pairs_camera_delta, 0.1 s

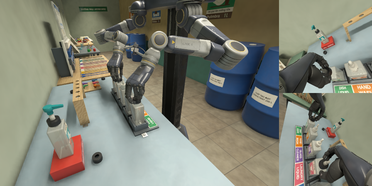R -121 -87 765, 4 88 47, -29 46 -84, 40, tips 14 19 124, 24 74 125, 7 74 125, -10 40 61, -22 40 55. L -12 23 543, 6 88 46, 74 -35 58, 26, tips 16 -26 124, 24 -67 125, 6 -68 125, -10 -40 63, -21 -40 56. Base. Camera 1222, -5 -88 -46

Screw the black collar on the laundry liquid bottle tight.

R: position x=+0 y=+0 z=-1 rotation rx=-1.5 ry=-18.8 rz=-10.3 grip=+1 thumb thumb_x=+0 thumb_y=+0 thumb_z=+0 index index_x=+0 index_y=+0 index_z=+0 middle middle_x=+0 middle_y=+0 middle_z=+0 ring ring_x=+0 ring_y=+0 ring_z=+4 little little_x=+0 little_y=+0 little_z=+2 | L: position x=+0 y=+0 z=-1 rotation rx=+1.2 ry=+18.9 rz=+10.4 grip=-15 thumb thumb_x=+0 thumb_y=-13 thumb_z=-3 index index_x=-1 index_y=+8 index_z=-2 middle middle_x=+0 middle_y=+7 middle_z=-2 ring ring_x=+0 ring_y=+0 ring_z=-2 little little_x=+0 little_y=+0 little_z=-2 | base forward=+0 left=+0 turn_left=+0.0
